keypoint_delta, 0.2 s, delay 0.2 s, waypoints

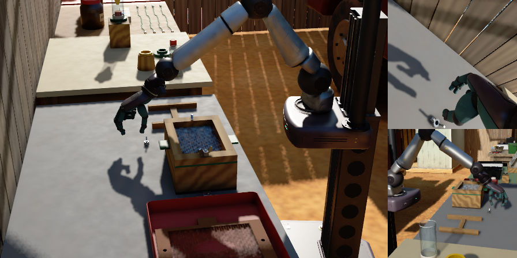R -208 807 1660, -5 100 -1, -99 -5 -15, 47, tips 15 16 124, 24 78 126, 6 77 125, -10 40 66, -22 39 59. Base. Camera 870, 0 44 90, 100 0 0

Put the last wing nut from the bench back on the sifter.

R497509505495501500504501501t500500500i500500499m500500500r500500500l500500500 B500500499
